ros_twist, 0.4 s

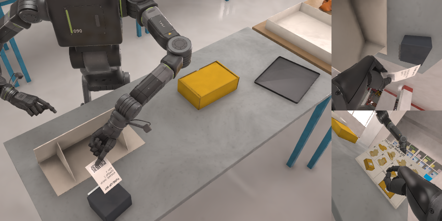R 313 -213 121, 22 44 -87, 39 78 50, 0, tips 32 78 95, 28 110 121, 5 40 64, -10 38 59, -22 38 54. L 639 46 210, 84 -44 -31, 51 44 74, 0, tips 14 -39 124, 17 -48 125, 6 -44 63, -10 -42 56, -22 -42 51. Base. Camera 1259 215 1117, -68 7 -73, 10 100 1

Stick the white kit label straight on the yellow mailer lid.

right_twist: {linear: {x: 0.000, y: 0.001, z: 0.000}, angular: {x: 0.00, y: 0.00, z: 0.00}}
right_gripper: {position: 0.000}
right_thumb: {thumb_x: 0.000, thumb_y: 0.000, thumb_z: 0.000}
right_index: {index_x: 0.000, index_y: 0.000, index_z: 0.000}
right_middle: {middle_x: 0.000, middle_y: 0.000, middle_z: 0.000}
right_ring: {ring_x: 0.000, ring_y: 0.000, ring_z: 0.000}
right_little: {little_x: 0.000, little_y: 0.000, little_z: 0.000}
left_twist: {linear: {x: -0.001, y: 0.003, z: 0.005}, angular: {x: 0.00, y: 0.00, z: 0.00}}
left_gripper: {position: 0.000}
left_thumb: {thumb_x: 0.000, thumb_y: 0.000, thumb_z: 0.000}
left_index: {index_x: 0.000, index_y: 0.000, index_z: 0.000}
left_middle: {middle_x: 0.000, middle_y: 0.000, middle_z: 0.000}
left_ring: {ring_x: 0.000, ring_y: 0.000, ring_z: 0.000}
left_little: {little_x: 0.000, little_y: 0.000, little_z: 0.000}
cmd_vel: {linear: {x: 0.000, y: 0.000}, angular: {z: 0.000}}
